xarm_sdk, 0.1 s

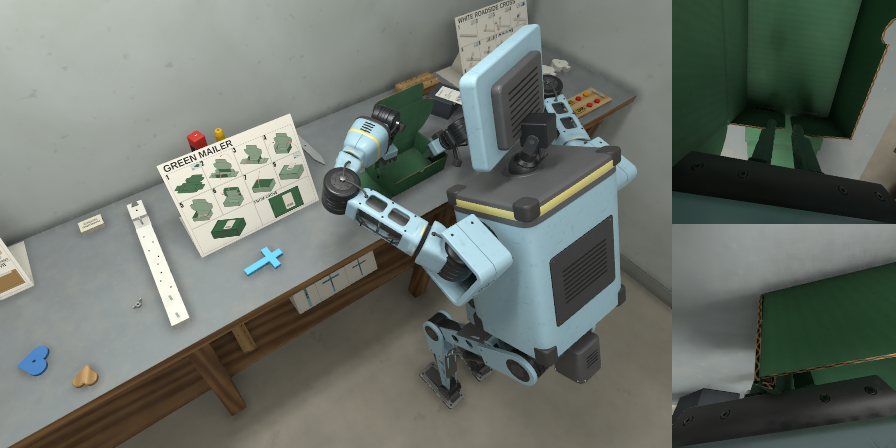R 528 -121 23, 52 -1 -85, -1 100 -2, 19. L 533 116 74, 3 0 -100, -99 10 -3, 23. Base. Camera -228 816 1053, 51 -35 -78, -57 -82 0
right.set_servo_cartesian([527.5, -120.7, 23.0, -178.8, 31.2, -178.8])
right.set_gripper_position(149)
left.set_servo_cartesian([532.6, 116.2, 73.9, -178.4, -0.1, -95.5])
left.set_gripper_position(178)
base.move(0.0, 0.0, 0.0)

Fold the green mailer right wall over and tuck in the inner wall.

right.set_servo_cartesian([529.1, -122.0, 15.8, -171.8, 32.2, -175.6])
right.set_gripper_position(117)
left.set_servo_cartesian([534.2, 117.7, 52.3, -180.0, 0.0, -95.5])
left.set_gripper_position(199)
